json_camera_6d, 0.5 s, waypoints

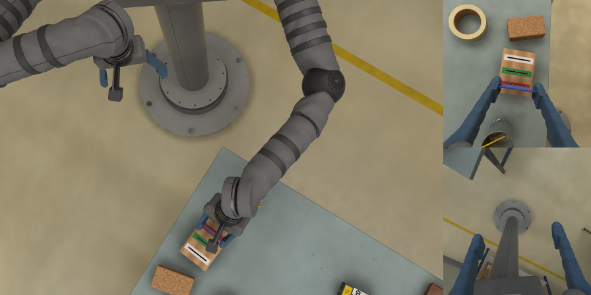R -204 -169 1018, 0 16 99, -99 16 -2, 124. L -21 218 1131, -25 46 85, -80 -60 9, 59. Camera 1277, 0 -16 -99
{"right": {"position": [-0.204, -0.169, 1.018], "rotation": [0.160, 0.975, -0.156, -0.987, 0.159, -0.022], "gripper": 0.124}, "left": {"position": [-0.021, 0.218, 1.131], "rotation": [-0.553, 0.656, -0.514, -0.796, -0.597, 0.094], "gripper": 0.059}}

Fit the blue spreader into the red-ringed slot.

{"right": {"position": [-0.204, -0.169, 1.018], "rotation": [0.160, 0.975, -0.156, -0.987, 0.159, -0.022], "gripper": 0.124}, "left": {"position": [-0.021, 0.219, 1.136], "rotation": [-0.554, 0.656, -0.513, -0.796, -0.597, 0.098], "gripper": 0.049}}
